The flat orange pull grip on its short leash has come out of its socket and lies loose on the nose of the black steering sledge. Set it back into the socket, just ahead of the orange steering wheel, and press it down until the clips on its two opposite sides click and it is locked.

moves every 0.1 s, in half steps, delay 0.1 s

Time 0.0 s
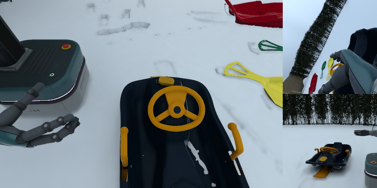C551 R454558294565485575576512436096t515488623i521606624m504606625r487607622l472604602e337565321

hold
Rm500498500
R500500500i498500500m500481499r500489501l500498501
Ri496500500m500456485r500458494l502476507
Ri495500500m502445462r502437467l506446496
Rm502460456r503450448l507439468
Ri498500500l505462455
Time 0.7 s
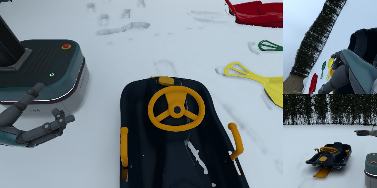C551 R454558294565485575576512436076t515488623i517605624m505552599r488550602l476562605e337565321

Rl501489465
Rm500499494l500500486
Rt500501500m500500495r500501495l501500495
R515500515492496500500l501501497
R535504536477488501500r500500498l501500498
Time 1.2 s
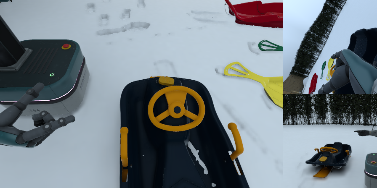C551 R454558294565485575576511436071t515489623i515605624m506543575r490540568l479538562e337565321

R556508555465482503500r500500499l500501499
R568510565456478503500
R573514573454476505500
R574518575454476505500e555484424
R574520577454476503500e562478421
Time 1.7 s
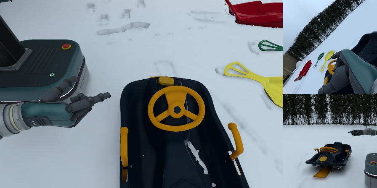C551 R470562311549516586587493451071t515489623i515606624m506543574r490540566l479539560e346565309

R574522577454478503500e572472421
R574524577454478505500e584468422
R571526578454478505500e597464426
R571528578456478503500
R572530576456478503500
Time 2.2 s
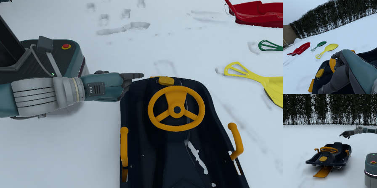C551 R489570332530553580595480477071t515489623i515606624m506543574r490540566l479539560e367558289

R570534574454478503500
R570534576454478503500
R570536576454478505500
R570540576452478504500
R567544578452476504500
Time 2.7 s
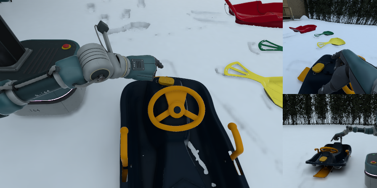C551 R508581351512583555598480507071t515489623i515606624m506543574r490540566l479539560e400557287

R567546580450474504500
R564546577451474502500
R560548572449474501500
R557552567448474503500
R554552565448474503500
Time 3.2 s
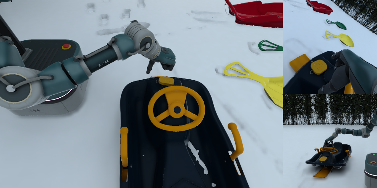C551 R525595370501599513592494538071t515489623i515606624m506543574r490540566l479539560e430560307

R547554557448474503500
R540554551449474501500
R534552542457476501500
R528548532469484502500
R517534518482492500500
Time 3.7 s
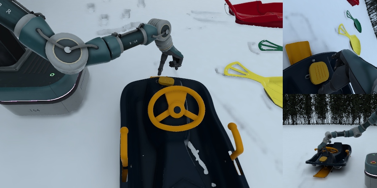C551 R537610381500595469581519555071t515489623i515606624m506543574r490540566l479539560e450554332

R507514508
hold
hold
R498500502
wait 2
R498498502
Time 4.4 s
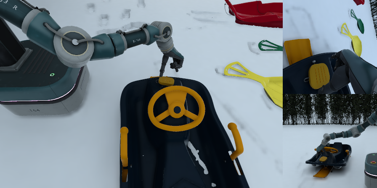C551 R538613383501593464580521556071t515489623i515606624m506543574r490540566l479539560e453553338

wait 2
R498500500
R489512494500498500500
R482526486
R485534483
R491536486
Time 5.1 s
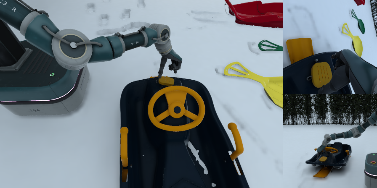C551 R536616381501593464580521557071t515489623i515606624m506543574r490540566l479539560e451555336

R494530489
R498522491
R499512496
hold
hold
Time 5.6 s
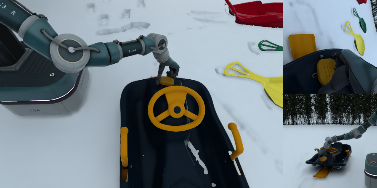C551 R535623379501593464579521557071t515489623i515606624m506543574r490540566l479539560e449557336

hold
hold
hold
R500496500
R500496498
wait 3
Rt500510501i500495501
Ri500490501
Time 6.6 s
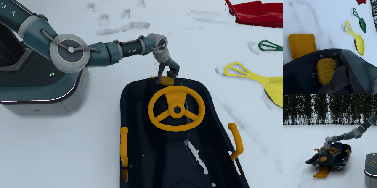C551 R535623378501593464580521557071t515489623i515606624m506543574r490540566l479539560e449557336

Rt500508501i500488501
Ri500497501
Rt500511501i500492502m500500499r500500499l500500499
Rt500520502i500484503m501500497r500500497l500500497
Rt501524501i501477502l501500497
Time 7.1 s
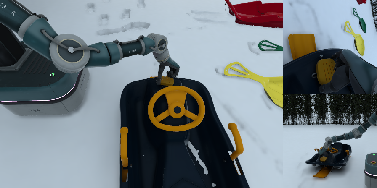C551 R535623378501593464580521557059t515497624i515599625m506544574r490540566l479539560e449557336

Rm500500497r500500497
Ri501477502m500500497r500500497l501501497
Rm500500497r500500497
Rm500500497r500500497l500500498
Rm500500497r500500497l500500498
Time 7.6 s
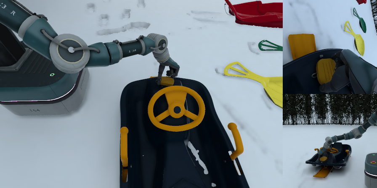C551 R535623378501593464580521557057t515498624i516598625m506544569r490540561l479540555e449557336

hold
R500492502500504498500t501529500i501472501m500500497r500501497l500501498
R501478504499512496500t501531499i501470501m500500497l500501498
R502468502498522491500m500501498
R500468500499534485500m500501498r499501499l500501499
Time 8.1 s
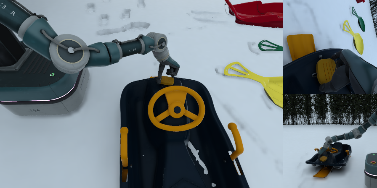C551 R535621379501593464582520553057t515498624i516597625m506544564r491541557l479540552e449557336

R499474494497540483500
R500476490498544481500
R499478485498544481500r500502499
R500482482498544481500
R500484480496544481500
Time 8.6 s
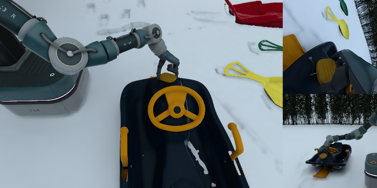C551 R535614376501593462598507520057t515499624i516597625m506545562r490542556l478541551e447560336

R499486477495542483500
R499486473497542483500
R500486471498544481500
R500488469496544481500e506496518
R500490469495544483500
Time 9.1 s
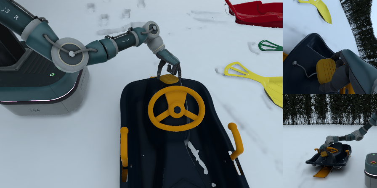C551 R535610369501592460597490479057t515499624i516597625m506545562r490543556l478541551e446562341

R502488470497540483500
R500490469499536485500
R501492476498526489500
R500496490
R500496498498502498500
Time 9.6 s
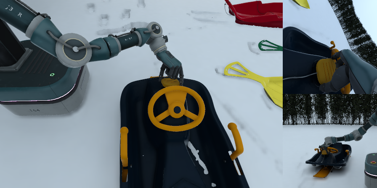C551 R536608361500591459582477448057t515499624i516597625m506545562r490543556l478541551e447561345

R498498500
hold
hold
hold
R503502495
R506504491500498500500
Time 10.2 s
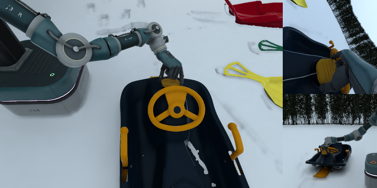C551 R536608361500591458581475447057t515499624i516597625m506545562r490543556l478541551e447561345

R504504493
R501504496
R501506496
R501508496
R499510496
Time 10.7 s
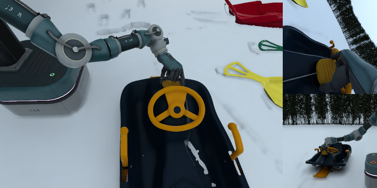C551 R537610359501591458582476448058t515498624i515597625m506545562r490543556l478541551e447561345

R499514494
R497516493
R497514493
R499514494
R499510496
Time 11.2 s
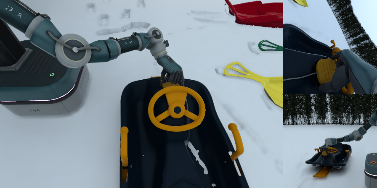C551 R537612358501591458582475448057t516499624i515597625m506545562r490543556l478541551e447561345

R498506498
hold
hold
R500498500
hold
hold
